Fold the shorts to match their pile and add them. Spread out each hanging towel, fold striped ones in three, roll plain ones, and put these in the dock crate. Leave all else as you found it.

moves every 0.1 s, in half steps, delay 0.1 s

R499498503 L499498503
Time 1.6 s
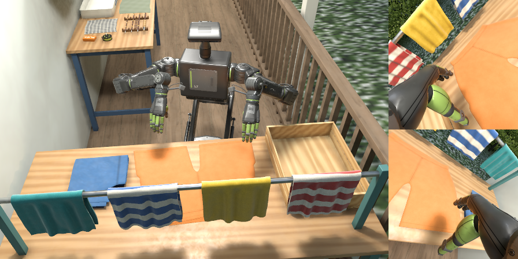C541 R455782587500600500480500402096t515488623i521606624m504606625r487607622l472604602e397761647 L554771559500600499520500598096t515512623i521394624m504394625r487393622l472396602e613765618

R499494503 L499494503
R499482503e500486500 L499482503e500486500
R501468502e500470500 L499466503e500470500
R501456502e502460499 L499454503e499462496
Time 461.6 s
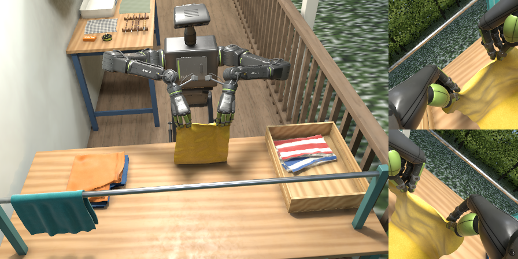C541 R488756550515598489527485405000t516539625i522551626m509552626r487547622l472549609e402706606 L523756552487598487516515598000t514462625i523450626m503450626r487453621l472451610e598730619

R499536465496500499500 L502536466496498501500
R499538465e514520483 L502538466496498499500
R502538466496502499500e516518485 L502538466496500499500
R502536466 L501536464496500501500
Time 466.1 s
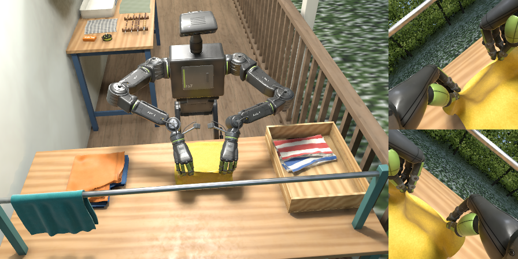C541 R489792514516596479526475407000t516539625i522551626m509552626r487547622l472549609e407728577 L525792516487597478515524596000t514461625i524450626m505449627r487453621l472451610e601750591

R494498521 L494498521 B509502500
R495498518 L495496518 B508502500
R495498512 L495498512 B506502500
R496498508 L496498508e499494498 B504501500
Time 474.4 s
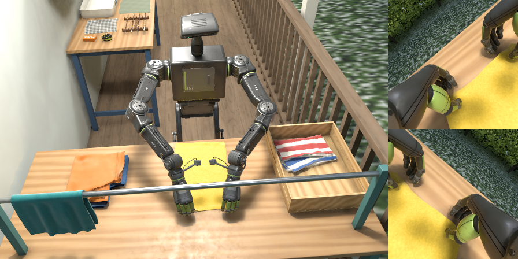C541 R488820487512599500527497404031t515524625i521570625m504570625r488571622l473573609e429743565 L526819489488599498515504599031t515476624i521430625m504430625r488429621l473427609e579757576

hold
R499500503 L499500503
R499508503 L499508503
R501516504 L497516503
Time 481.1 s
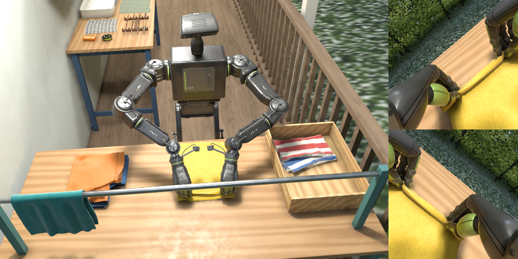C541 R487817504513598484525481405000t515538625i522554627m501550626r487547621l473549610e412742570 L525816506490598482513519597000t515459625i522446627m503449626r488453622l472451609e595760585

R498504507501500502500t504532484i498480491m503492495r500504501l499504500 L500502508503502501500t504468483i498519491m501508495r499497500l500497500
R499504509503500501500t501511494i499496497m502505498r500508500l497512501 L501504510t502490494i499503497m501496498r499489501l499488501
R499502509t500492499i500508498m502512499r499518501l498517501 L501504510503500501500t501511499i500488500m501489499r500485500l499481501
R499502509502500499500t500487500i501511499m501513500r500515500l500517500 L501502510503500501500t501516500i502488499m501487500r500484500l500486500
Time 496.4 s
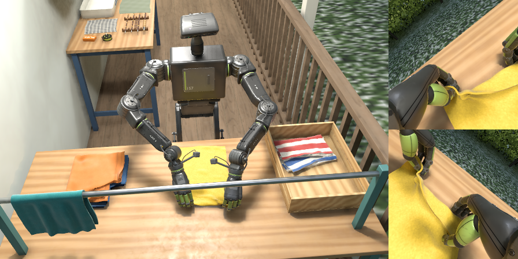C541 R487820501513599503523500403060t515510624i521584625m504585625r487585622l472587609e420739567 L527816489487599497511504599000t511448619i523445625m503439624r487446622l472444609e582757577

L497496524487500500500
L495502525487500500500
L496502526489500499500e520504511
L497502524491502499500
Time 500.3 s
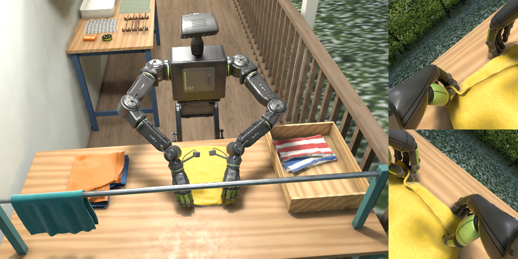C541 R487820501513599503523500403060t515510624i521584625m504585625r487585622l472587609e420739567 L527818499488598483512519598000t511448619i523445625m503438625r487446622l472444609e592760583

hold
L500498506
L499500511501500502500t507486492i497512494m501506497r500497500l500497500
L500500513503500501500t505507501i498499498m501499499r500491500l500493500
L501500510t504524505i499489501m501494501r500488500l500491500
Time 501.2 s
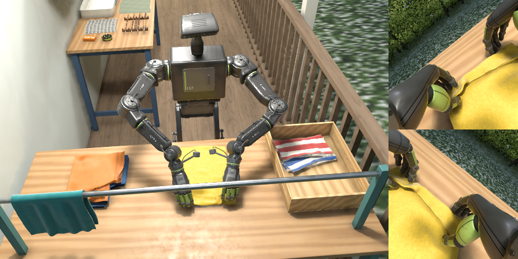C541 R487820501513599503523500403060t515510624i521584625m504585625r487585622l472587609e420739567 L527818503487598485512516598031t516477625i521430625m504432625r487431622l472430609e593761584

L500498513504500499500i500502500
L500498513504500501500
L499498511504502501500
L501498510
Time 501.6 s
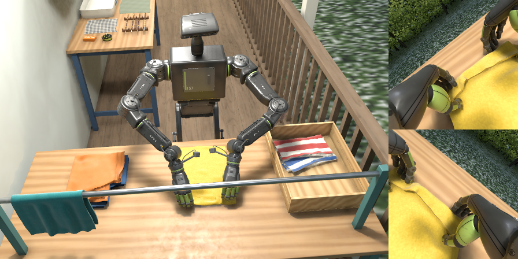C541 R487820501513599503523500403060t515510624i521584625m504585625r487585622l472587609e420739567 L527819505487598488512513598029t515475625i521432625m504431625r487431622l472429609e594760584

hold
L501498504
hold
hold
hold
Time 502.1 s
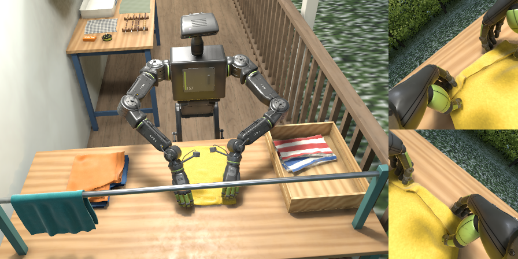C541 R487820501513599503523500403060t515510624i521584625m504585625r487585622l472587609e420739567 L527819506487599489513512598029t515475625i521432625m504431625r487431622l472429609e595760584

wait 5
R501492502t500512500i500488500m500488500r500488500l500489500 L499494503502500499500
R501486502i500487500 L498488501
R499480503498498501500t500511500i500488500m500488500r500488500l500490500 L500482500504500501500
R498478501t500503500i500496500e502486499 L500478500506500500500
R501478496497498499500t500502500i500496500m500495500r500496500l500496500e504488499 L500478494506500500500
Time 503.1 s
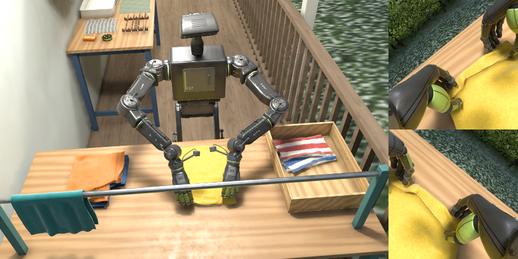C541 R487817501513599502524499403035t515521624i521571625m504571625r487571622l472575610e419736567 L527816506487599493513509599029t515475625i521432625m504431625r487431622l472429609e594758584

R502482493t500503500l500496500e506494498 L499484490508500500500
R501490491t500500499i500501500m500499500r500496500l500495500 L497490484506500500500
R501492491t500509498i500496499m500497499r500494500l500494500 L496492480504500501500e481488487
R503494491t500502500i500499500m499500500r500501500l501500500 L497496478
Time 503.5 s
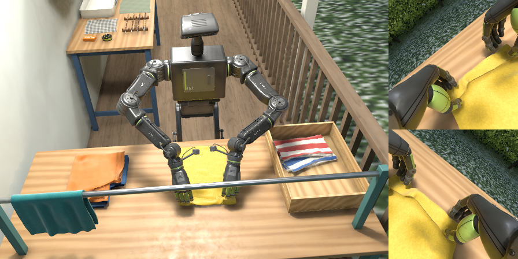C541 R487815498514599502525499403030t515524624i521570625m504568625r487567622l472569610e420735567 L527814502487599498513504599029t515475625i521432625m504431625r487431622l472429609e591755581

R503496491t500509499i500495499m500497499r500502500 L497496478503502501500
R501500491t501516496i500492499m500496499 L496498480504500501500
R501500491t500498501i500501501m500501501 L497500482
R500508494i500504501m500503501 L499510490
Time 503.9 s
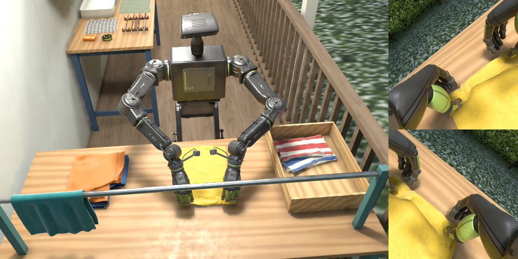C541 R487815496514599502525498403013t516536622i521563624m504565624r487569622l473571610e422736566 L526814498486599500513502599029t515475625i521432625m504431625r487431622l472429609e587755579

R499516498 L499518496
R500518500 L500516500500500500500
R500512500 L501510502
L501504502
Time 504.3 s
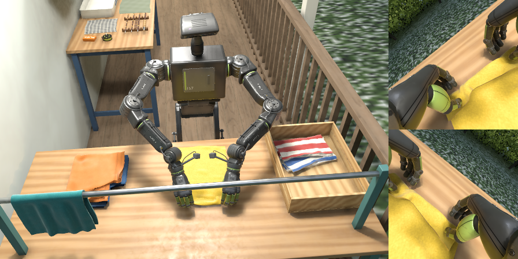C541 R488818495514599502525499403027t515526625i521568625m504569626r487569622l473571610e423739566 L526817497486599500513501599029t515475625i521432625m504431625r487431622l472429609e585757578

hold
hold
R499500504 L499500503
R501514504 L497512503
R503526503 L497524503
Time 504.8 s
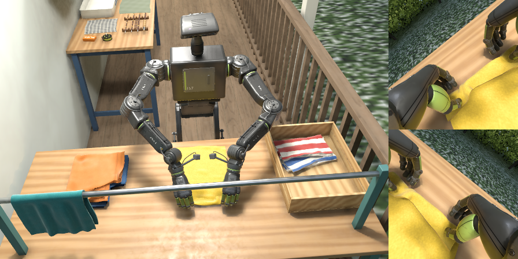C541 R488819495514599502525498403028t515526625i521568625m504569626r487569622l473571610e424740566 L526818497486599500513502599029t515475625i521432625m504431625r487431622l472429609e585757578

R505520503 L497522503
R503510503 L497510503
hold
R499508503 L501508502
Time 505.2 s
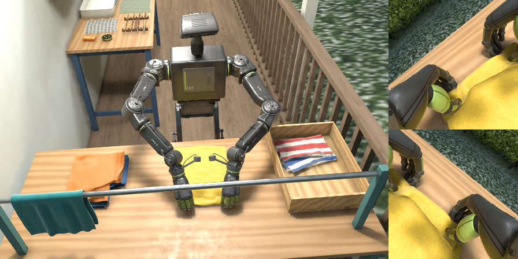C541 R488822495514599502525498403028t514526624i521568625m504569626r487569622l473571610e425742566 L525821497486599500513502599028t514475624i521432625m504431625r487431622l472429609e584759578

Rt501499500 L501506502
R499506503
Rt501499500
L501504502t502500500
hold
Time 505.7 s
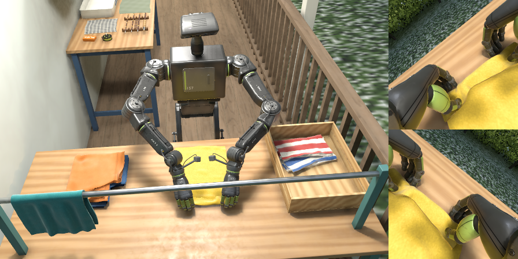C541 R488822495514599502525498403028t515525624i521568625m504569626r487569622l473571610e425742566 L525821497486599500513501599029t515475624i521432625m504431625r487431622l472429609e584759578

Rt502499500
hold
R499504503t502499501 Lt501499500
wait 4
R499506504t500505500i500496500m500494500r500495500l499496500 Lt500495500i500505500m500505500r500505500l500505500
R498506507 L500504506
R499504509t500505500i500495500m500494500r500495500l500495500 L500504508i500505500m500505500r500505500l500505500
R499506509t500505500i500495500m500494500r500495500l500494500 L500504508t501495500i500506500m500505500r500505500l500506500
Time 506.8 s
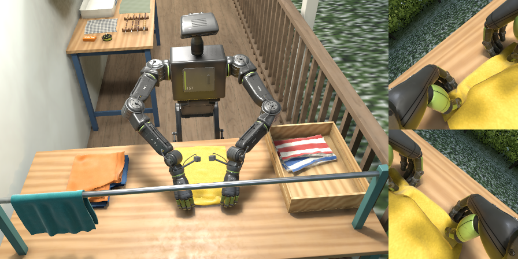C541 R488822496514599502525498403021t515528625i521565625m504564626r487564622l472567610e424742566 L525821497486599500513501599022t514472624i521436626m504435625r487435622l472433609e585759579

R499506509t500505500i500495500m500494500r500495500l500494500 L500504508t500495500m500505500r500505500l500506500
R497504509t500505500i500495500m500494500r500495500l500494500 L501504510i500506500m500506500r500505500l500506500
R497506509t500505500i500495500m500493499r500494500l500494500 L501504510t500495500i500506500m500506500r500505500l501506500
R497506509t500505500i500495500m500494499r500494500l500494500 L501506510t500495500i500507500m500507500r500505500l501506500
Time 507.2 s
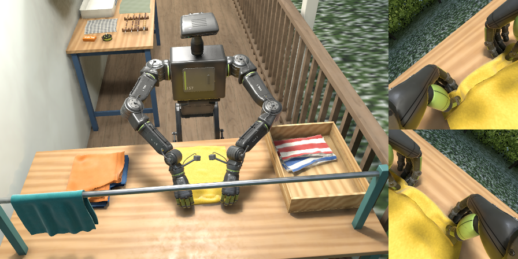C541 R488822497514599502525498403010t515534625i521560625m504557626r487559622l472560610e423741566 L526821498486599500513502599013t515468625i521441626m504440626r487441622l472440609e586759579

R497504509t500505500i500494500m500494500r500494500l500494499 L501506510t500495500i500508499m500508499r500505500l500506500
R497506509t500506500i500494500m500494500r500494500l501494499 L504506511t500494499i500509498m500509498r500505500l500506500
R499506509t500506499i500492499m500494499r500494500l501494500 L504506511t500498499i500509498m500503498r500505500l500506500
Rt500502499m500493498r500495499 Lt500490497i499508497m501506497r500507500
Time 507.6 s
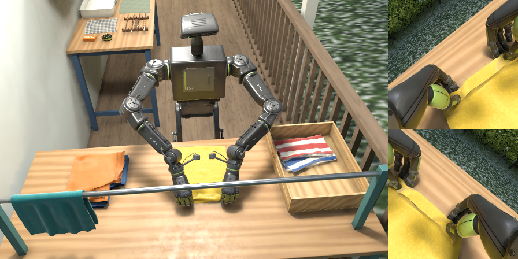C541 R488822498514599502525498403003t516537625i521557627m504553627r487551622l472553609e422741566 L525821500486599500513502599007t515466625i521445627m503444627r487447622l472448610e587759580

Rt501518494i499488496m501493497l500497500 Lt502475491i498515494m501509496
Rt503533486i498481492m501490495 Lt504462482i498521490m501513494
Rt505544477i498476488m502487492 L503506503t505459479i498523489m501513494
Li498524488
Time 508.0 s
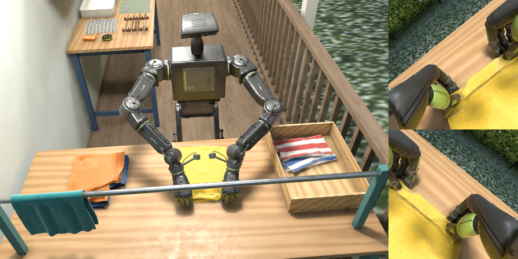C541 R488822498514599502525498403001t515537625i519554626m503551627r487548621l472549609e422741566 L525821500486599500513502599003t515464625i520446626m504446626r487453622l472451610e587759580

Ri500475488 Lm501512494
Rt506542477 Li497525488m501513493
Lt504461479
hold
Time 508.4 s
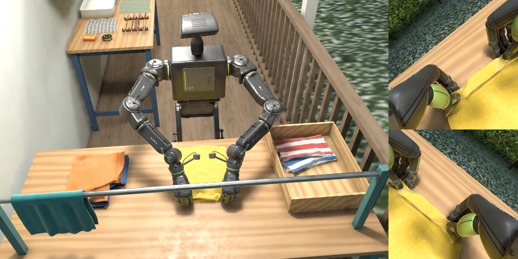C541 R488822498514599502525498403000t516538625i522554627m501551626r487548621l472549609e422741567 L526821500486599500513502599002t517463624i522446627m506446626r487453622l472451610e587759580

hold
R499500503 L501500504
R499494503498500501500 L501494504499500498500
R499484503 L501486504
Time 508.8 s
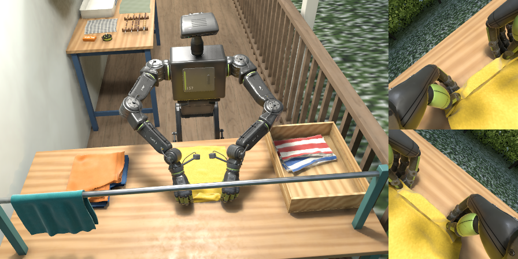C541 R487822498514599502525498403000t516538625i522555627m501551626r487548621l472549609e421741567 L526820500486599500513502599002t517463624i522446627m507447626r487453622l472451610e587759580

R497474503496500501500 L501476504497500499500
R497468505496502501500m504487493 L501470504496500499500
R499468504494502500500 L502468506494500500500
R499472511494500500500 L501470510493500498500
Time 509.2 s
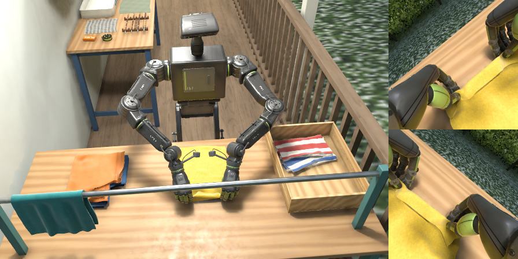C541 R487817498513599499524496403000t517539625i522555627m501551626r487548621l472549609e419738567 L526816500487599498513504599002t517463624i522446627m507447626r487453622l472451610e589757580

R499476517492500500500 L499476517491500499500
R496482522489502499500 L498484521489498499500
R496490526489502499500e478498509 L500490527489498499500
R499500530489500499500e481506508 L499498530489500499500e511508507
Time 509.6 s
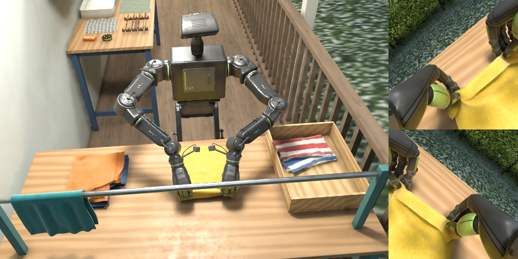C541 R487812501514599492524489403000t517539625i522555627m501551626r487547621l472549609e414737569 L526812504488599490512511599001t517463624i522446627m507447626r487453622l472451610e594757583

R499504530489500499500e481516508 L499504530489500499500e517508514
R498510528489500499500e483522507 L498510528490500501500e508504506
R499514525491500499500 L498516526492500500500e510518512
R500514519494502500500 L498512520494500500500
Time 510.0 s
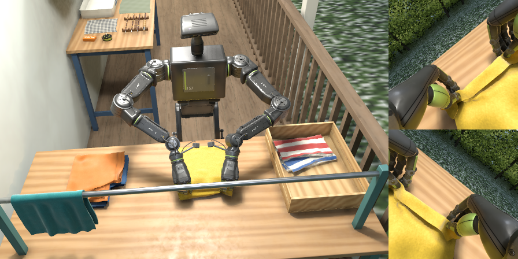C541 R487814507514598484523481405000t517539625i522555627m501551626r487547621l472549609e410741571 L525813509488598483512519597001t517462624i522446627m508447626r487453622l472451610e597759586

R500510513 L500510513
R500504508497500499500 L500504506498500501500
hold
hold
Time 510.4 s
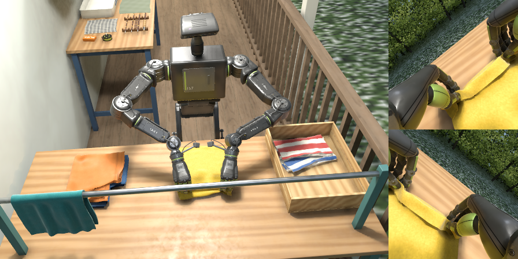C541 R487816509515597481523478405000t517539625i522555627m501551626r487547621l472549609e409743571 L525815511488597480512521597001t517462624i522446627m508446626r487453622l472451610e598761587

hold
hold
hold
R500500500
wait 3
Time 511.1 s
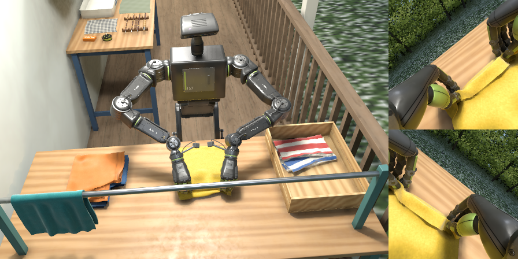C541 R487816509515597481523478405000t517539625i522555627m501551626r487547621l472549609e410743571 L525815511488597480512521597001t517462624i522446627m508446626r487453622l472451610e598761587

hold
R499494498496500501500 L499494498496498499500
R500490494492500500500 L500492494491498499500
R501488491487500498500 L501490489485498498500
R501488489483502499500 L500488487481498500500
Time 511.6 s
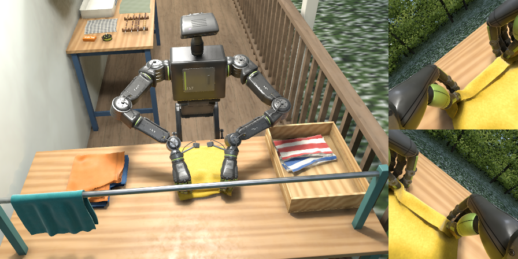C541 R487815507515596475523472407000t517539625i522555627m501551626r487547621l472549609e409744572 L525814509489596474511527596001t517462624i522445627m508446626r487453622l472451610e598762587

R498490488481502500500 L500492487481498500500
R500494487480502498500 L500494487481498500500
R498498488480502498500i496474488 L501500489481498500500
R501500489480502498500 L501502489479498498500
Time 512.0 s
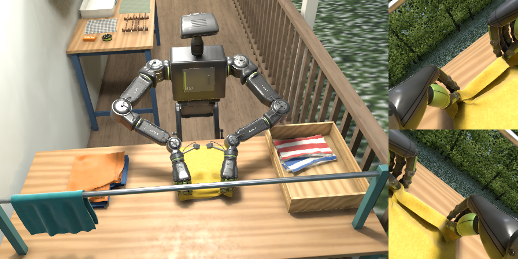C541 R487814503516590460521458412000t517539625i522555627m501551626r487547621l472549609e408750573 L525813505489591459510542590001t517462624i522445627m508446626r487453622l472451610e597767589

R499504490481502500500e503526503 L501502491479498498500
R500504492481502500500t504541477m504486493e505524503 L500504492481498500500
R501506497480502498500e504530505 L501506496481498500500
R501510502480500498500 L500510500481498500500
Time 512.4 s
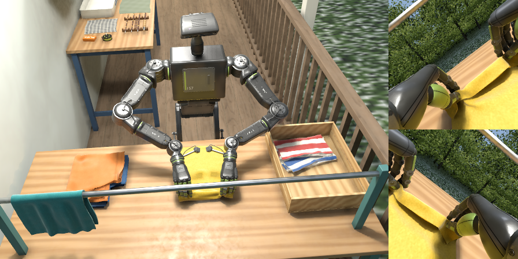C541 R487815501516585449519447417000t517539625i523555627m502551627r487547621l472549609e409756573 L526814503490585448509553584001t517461624i523445627m508446626r487453622l472451610e596772591

R501512502483500499500 L501512504483498499500
R499512503487502500500 L499512504487500500500
R501508502 L499508503494500500500
R501502502 Lm497514493
